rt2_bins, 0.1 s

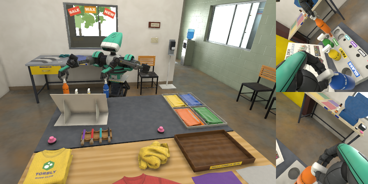R 646 -224 271, 13 10 -99, 66 -75 1, 12, tips 16 34 123, 23 62 125, 7 61 124, -10 43 56, -22 42 51. L 515 134 267, 13 7 -99, -52 86 0, 12, tips 15 -34 123, 23 -61 124, 8 -61 124, -10 -43 56, -22 -42 51. Base. Camera 1805 821 806, -88 -25 -41, -29 96 4

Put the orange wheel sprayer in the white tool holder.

0 132 130 127 128 128 124 255 128 128 128 128 128 128 128 128 128 128 128 128 128 128 128 130 125 126 128 127 127 255 128 128 128 128 128 128 128 128 128 128 128 128 128 128 128 128 128 128
